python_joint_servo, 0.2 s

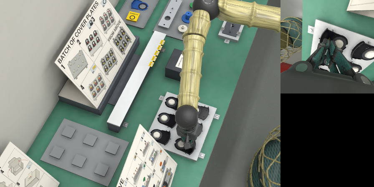R joints 95 20 78 100 98 85 14, 663 79 46, -11 -8 -99, 91 -42 -7, 8. Torso joints 579. Base. Camera 828 912 1716, 2 -54 -84, -100 3 -4
arm.servo_j([1.661, 0.341, 1.363, 1.753, 1.717, 1.478, 0.244])
arm.gripper.move(0.008)
torso.move(0.579)
base.move(0.000, 0.000, 0.000)

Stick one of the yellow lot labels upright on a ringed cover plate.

arm.servo_j([1.671, 0.335, 1.349, 1.771, 1.681, 1.470, 0.272])
arm.gripper.move(0.009)
